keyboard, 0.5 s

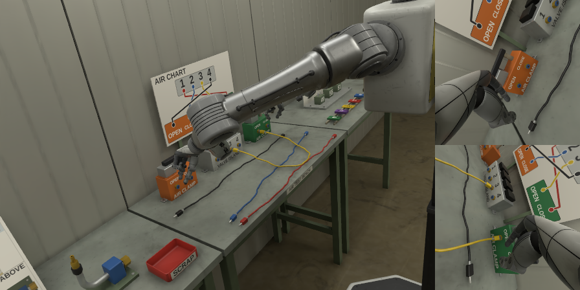R 186 597 1661, -5 91 42, -100 -3 -5, 14, tips 15 30 134, 17 72 135, 7 47 80, -11 43 71. L -228 593 1138, -38 90 -20, 54 4 -84, 14, tips 15 -29 134, 17 -72 136, 7 -47 80, -11 -44 72. Base. Camera 720, -6 39 92, 99 16 0

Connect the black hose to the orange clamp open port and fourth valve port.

R> d23 f4 w6 e24 x1 L> a20 f6 s30 q8 x1
